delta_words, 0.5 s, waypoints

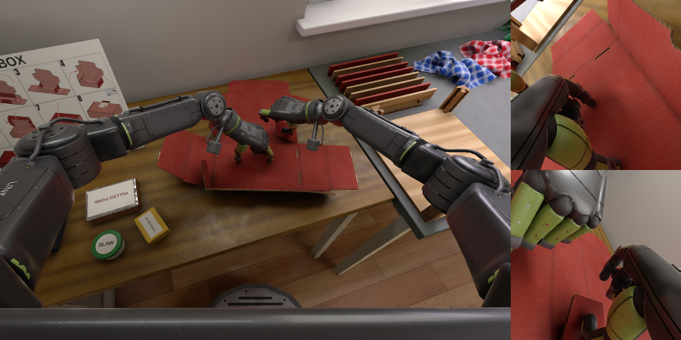R 59 572 530, -23 92 33, -88 -34 33, 30, tips 17 16 107, 16 78 108, 6 44 74, -10 40 66, -21 39 60. L -3 591 415, 0 100 1, -100 0 1, 51, tips 16 -1 125, 15 -91 125, 6 -43 73, -10 -40 64, -21 -39 59. Base. Head 0 57. Camera 1408, 0 84 54, 100 0 0

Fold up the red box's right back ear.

R left 6 down 24 away 2 tipnear 1 cw 1 tipright 2 open 1t500499500i500500500m500500500r501500500l500500500 L left 3 down 15 near 3 tipleft 1 open 3t499502500i500497500m500500500r500500500l500500499 B500500500
